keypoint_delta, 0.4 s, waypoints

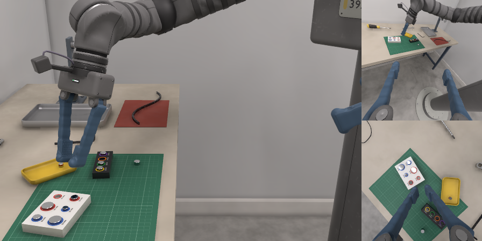R -201 334 662, -21 93 -30, -82 0 58, 18. L 252 186 544, -67 51 54, 59 -9 81, 124. Camera 409, 0 37 93, 100 0 0

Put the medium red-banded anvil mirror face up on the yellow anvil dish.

R527513471493494488493494488 L500500500
